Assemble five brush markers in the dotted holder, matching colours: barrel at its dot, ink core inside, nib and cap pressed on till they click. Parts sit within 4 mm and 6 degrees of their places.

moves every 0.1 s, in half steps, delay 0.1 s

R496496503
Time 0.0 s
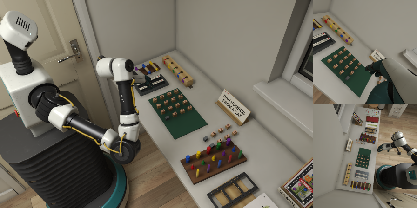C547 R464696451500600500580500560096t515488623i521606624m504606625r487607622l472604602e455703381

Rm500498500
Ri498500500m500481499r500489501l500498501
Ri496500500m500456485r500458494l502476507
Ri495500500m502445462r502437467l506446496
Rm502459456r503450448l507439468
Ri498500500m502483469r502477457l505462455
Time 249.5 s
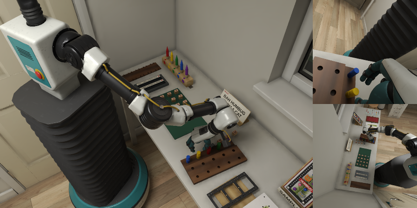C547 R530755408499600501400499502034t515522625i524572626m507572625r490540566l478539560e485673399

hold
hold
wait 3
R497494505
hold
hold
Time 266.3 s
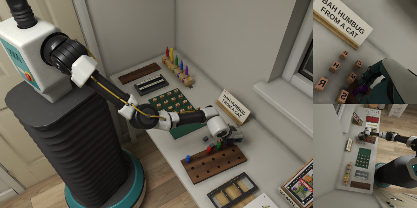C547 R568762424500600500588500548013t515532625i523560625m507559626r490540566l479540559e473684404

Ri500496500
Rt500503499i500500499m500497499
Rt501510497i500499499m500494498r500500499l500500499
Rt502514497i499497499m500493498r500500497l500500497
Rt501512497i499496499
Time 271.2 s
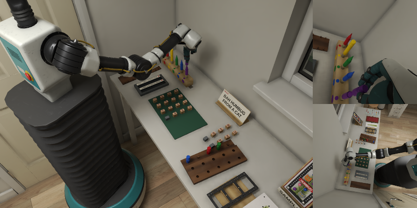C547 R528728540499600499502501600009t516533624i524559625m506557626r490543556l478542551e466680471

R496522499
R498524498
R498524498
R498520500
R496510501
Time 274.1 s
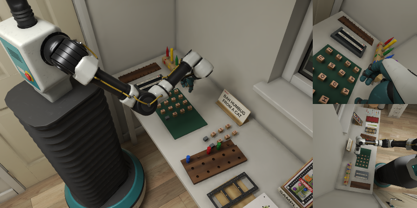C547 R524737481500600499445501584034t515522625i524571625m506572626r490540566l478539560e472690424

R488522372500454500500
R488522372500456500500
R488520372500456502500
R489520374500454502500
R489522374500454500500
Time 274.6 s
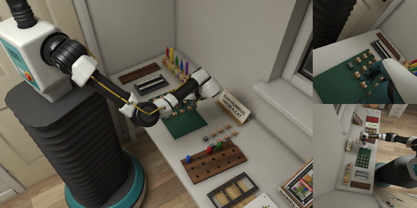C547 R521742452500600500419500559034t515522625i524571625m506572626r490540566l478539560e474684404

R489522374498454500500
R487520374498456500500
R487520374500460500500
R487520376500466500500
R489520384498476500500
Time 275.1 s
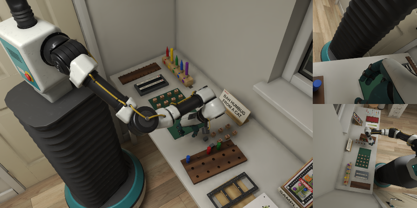C547 R519749419500600500403500526034t515522625i524571625m506572626r490540566l478539560e472677391

R490522400498484500500
R492522432
R494522460
R495512485
R497502496
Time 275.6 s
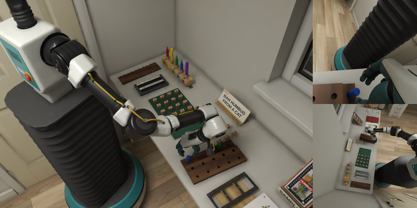C547 R517755403500600500402500519034t515522625i524571625m506572626r490540566l478539560e471676388

hold
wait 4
R497496505
hold
hold
hold
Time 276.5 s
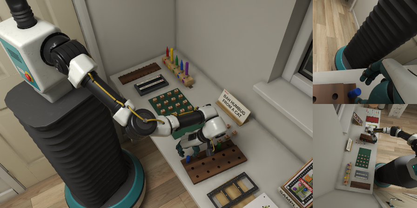C547 R518755403500600500402500519034t515522625i524571625m506572626r490540566l478539560e471676388

R500510500t500506500i500495500m500494500
R500524500
R498532502t500506500i500495500m500494500
R498530502t500505500i500495500m500494500
R498518502t500505500i500495500m500494500
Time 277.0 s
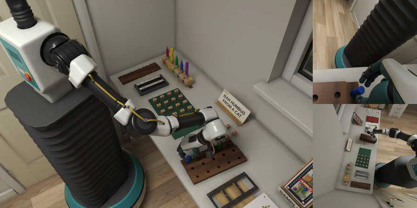C547 R518760403500600500402500519022t515528625i524566625m506565626r490540566l478539560e471681394

R496504501t500505500i500495500m500494500
Rt500505500i500495500m500494500
Rt500505500i500495500m500494500
Rt500502499i500499500m500498499
Rt500508498i499498499m500497498r500500499l501500499
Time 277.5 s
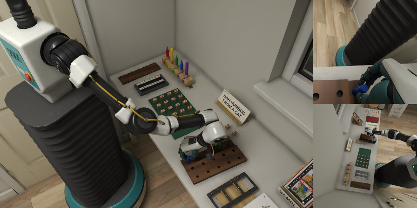C547 R518762403500600500402500519011t515532625i524559626m506558627r490540566l478539560e471681395

Rt501513496i499495498m500495497r500500497l501500497
Rt501516494i498493497m500493496
Rt501515495r500500497l501500497
Rt501515495i498492497m499492496r500500497l501500497
Rm499492497r500500497
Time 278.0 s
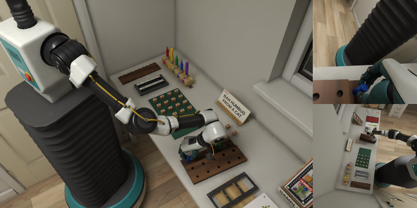C547 R518762403500600500402500519009t516535624i524560625m506558625r490540562l479539556e471681395

Rr500500497l500500498
Rt500512496i499492498m500494498r500500497l500500498
R498488500t500510497i499493498m500495498l500501498
R498474500r500501498
R498464511l500501499
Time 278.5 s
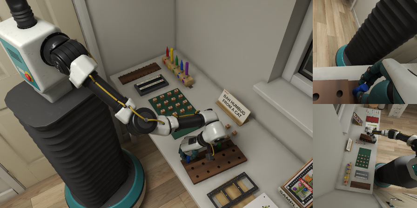C547 R518761403500600500402500519009t516535624i524560626m506557625r491540558l479540553e471680394

R495462527l500501499
R497464556502504500500r499501499
R499466584502510500500
R501466606500518500500
R501468616500526500500r500501499l500501499
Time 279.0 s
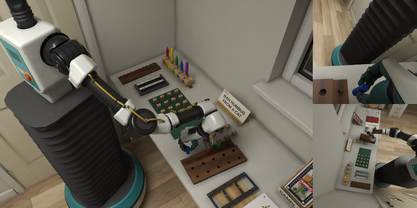C547 R518752418500600500403500526009t516534624i524560625m506557625r490541557l479541552e472679393

R499470618500534500500
R501472614500540500500
R501472614500542500500
R501472616502544500500
R499470618502544500500
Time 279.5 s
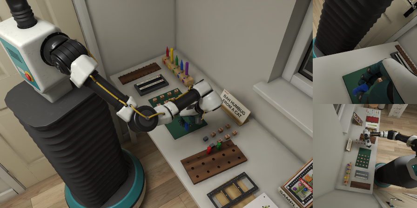C547 R519745448500600500418501557009t516534624i524560625m506557625r490542556l478542551e472684402

R499470618500544500500
R500470620500546500500t499511497r500501499
R500470622502546500500
R500470620502546500500
R501470618500546500500
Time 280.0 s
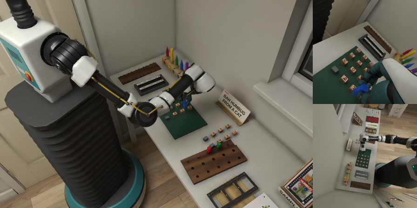C547 R520739476500600500443500582009t515534625i524559625m506557625r490543556l478542551e470691416

R501470618500546500500
R500470620500544498500t501513496i499493498
R500470620500544498500t501515495i499492497m500494497
R500470620500546498500m500493497
R500470620502546500500
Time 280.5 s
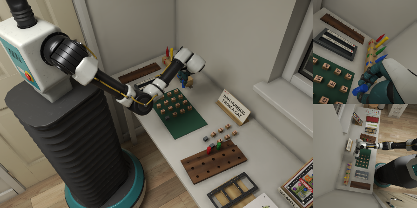C547 R521732507500600499479501598008t515535624i524559625m506557625r490543555l478542551e464696441

R499470618502544500500
R499470618500540498500i498492498
R499470618500532498500
R498474611500524498500
R500478600500514498500
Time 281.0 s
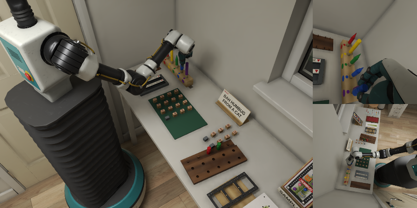C547 R521726538499600500514500599008t515535624i524559626m506557625r490543555l478542551e458689468

R499490574500508498500
R499502545
R496508521
R497504507t501510497i498494498m500495498
hold
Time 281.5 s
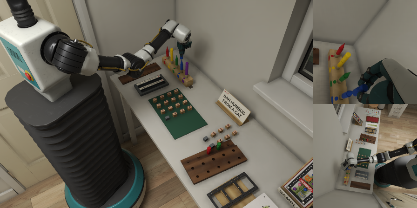C547 R521725552500600500519500598008t515535624i524559626m506557625r490543555l478542551e458682478

hold
Rt501511497
hold
R498498498
hold
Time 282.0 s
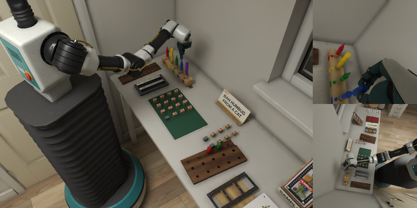C547 R521725552500600500519500598009t515534625i524559626m506557626r490543555l478542551e458682478

hold
R498496498
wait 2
R498498500503500504500
R500500502503500505500
R502500502503500505500
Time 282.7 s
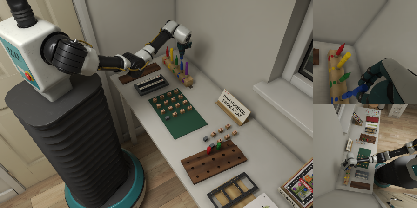C547 R522726552498600501519499598009t515534625i524559626m506557626r490543555l478542551e459681477

R500502502503500504500
R498506500
R496508501
R496512499
R496518499
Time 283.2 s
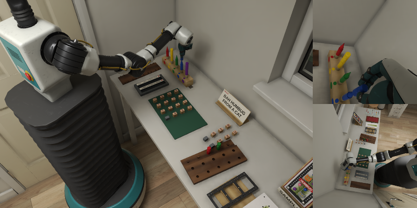C547 R522728552496600502519498598009t515534625i524559626m506557626r490543555l478542551e460681477

R496524501
R498526500
R496524501
R498520498
Rt500511497m500496499
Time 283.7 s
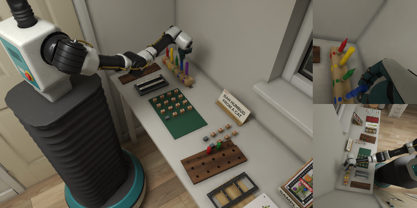C547 R522736552496600502519499598009t515534625i524559626m506557626r490543555l478542551e460680477

hold
hold
R496498499
hold
hold
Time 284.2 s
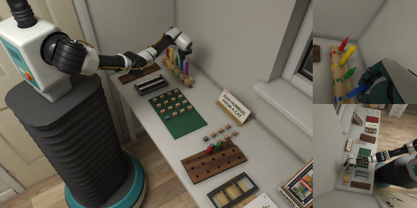C547 R522736552496600502519498598009t515534625i524559626m506558626r490543555l478542551e460680477

hold
R496496501t500505499i499496499m500498499
R498494500t500501500i500499500m500499500
Rt500498500i500502500m500502500
R498490498t500496500i500504500m500505500
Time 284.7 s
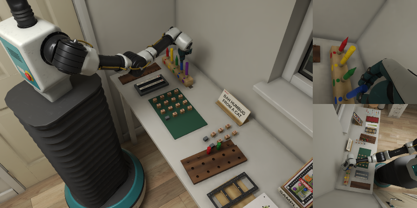C547 R522736552496600502519499598012t515532625i524560626m506558626r490543555l478542551e460680477

R496478499t500491499i500510499m500512499r500499502l500499501
R497464496t500489499i500512499m500514499r500498506l501498505
R501446484500502500500t500493500i500508500m500509500r500499505l500499504
R507438464500504500500t500497500i500503500m500503500r500499503l501498504
R515456432500508500500r500499505l500499504
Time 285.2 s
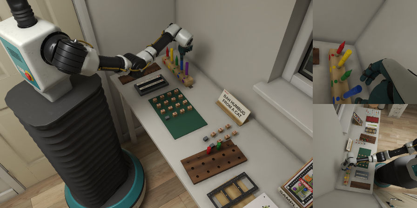C547 R523726549496600503520498598035t515522625i524572625m506572626r490541561l478540555e460683474

R521482404498514500500i500499500l500499504
R524506387498520500500r500500504
R528514384498526500500
R527520382498528500500l501500501
R527522382498530500500
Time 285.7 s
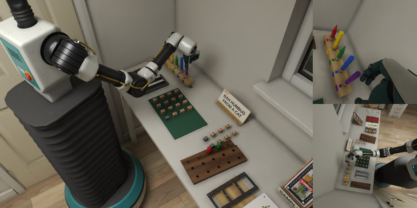C547 R530727522497600502538499592035t515522624i524571625m506572626r490540566l478539559e461695452

R525522383498532500500
R525522383500532498500
R527522382500530498500
R527522382498530498500
R528520384498532500500
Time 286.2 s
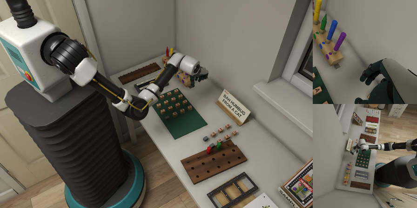C547 R537734491498600502562500579035t515522624i524571625m506572626r490540566l479539560e462699423

R526520385498532500500
R528520384498530498500
R527522382498530498500
R527522382498532498500
R528522384498532498500
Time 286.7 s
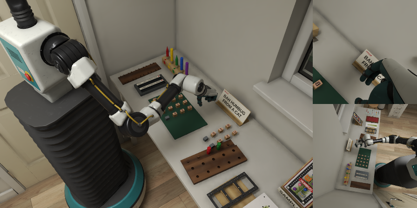C547 R545740461499600501581500559035t515522624i524571625m506572626r490540566l479539560e463690396

R528522384498532498500
R528522384500530500500
R527522382500526500500
R528522386498522498500
R524528397498516498500
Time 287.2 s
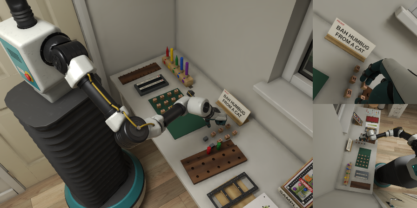C547 R552746431500600501593500537035t515522624i524571625m506572626r490540566l479539560e464676380

R520534414498510500500
R511536445
R505532474
R499518494
R498504500
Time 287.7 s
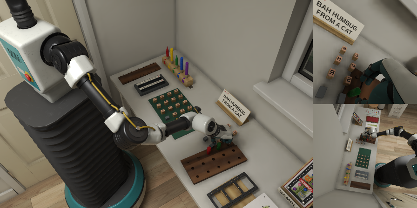C547 R556755418499600500594501533035t515522624i524571625m506572626r490540566l479539560e463677380

hold
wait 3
R498496502
R499496504
hold
hold
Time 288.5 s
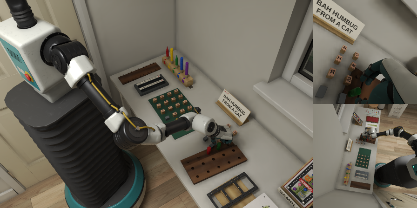C547 R556755419499600500594501533035t515522624i524571625m506572626r490540566l479539560e463678380

hold
R498510502500502498500t500505500i500495500m500494500
R498524502
R496534501t500505500i500495500m500494500
R498530500t500505500i500495500m500494500
R496518503t500504500i500495500m500494500
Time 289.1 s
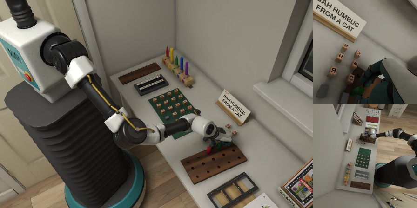C547 R556760418500600500595500532023t515527624i524566625m506565626r490540566l479539560e462683385

Rt500504500i500494500m500494500
R498498500t500504500i500494500m500494500
Rt500505500i500494500m500494500
Rt500500499i500494500m500499500
Rt500503499i499498499m500498498
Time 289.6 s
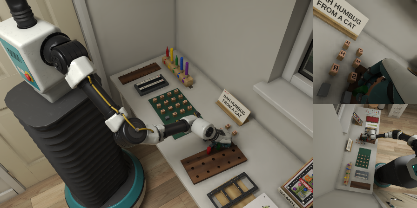C547 R556762419500600500595500532011t515531625i524558626m506558626r490540566l479539560e461684386

Rt501510497i499497498m500495497r500500498l500500499
Rt501515496i499496498m500493497r500500497l500500497
Rt501512497m500495498l501500497
Rr500500497
Rt500510497m500494497r500500497l501501497
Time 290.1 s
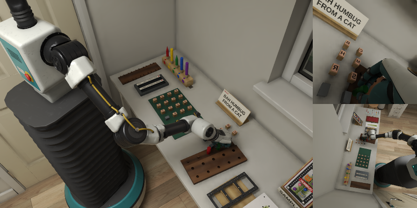C547 R556762418500600500595500532009t515533624i524557626m506558626r490540563l479539557e461684386

hold
Rr500500497l500500498
R498486502t501511497r500500497l500500498
R498468500i498495498m499493497l500500498
R494446511r499501498
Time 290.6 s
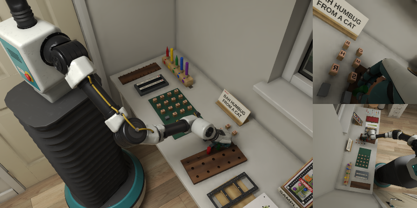C547 R556761419500600500595500532009t515533624i524557626m507558625r491540559l479540553e462682384

R490426531502498500500t501512496i499494498l500501499
R481424559502494500500l500501499
R473436589500490500500t501514496r500501499l500501499
R467454611498486500500m500493497l500501499
R465464621500482502500i498494498r500501499
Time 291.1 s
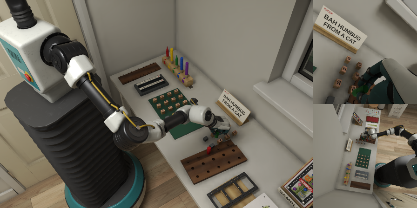C547 R552745432501600500593499537009t516533624i524557625m506557625r490541557l479541552e463677380

R465468621500478502500r500501499
R465470621500476500500
R465470619500476500500
R465470619500476500500
R465470619500476500500
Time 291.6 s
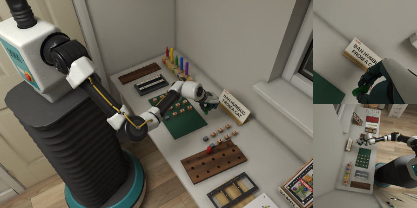C547 R543738463500600500584500554009t516533624i524557625m506557625r490542556l478542551e461693400

R465470621500476500500
R465470621500476500500
R465470621500476500500
R465470619500476500500
R465468619500476500500
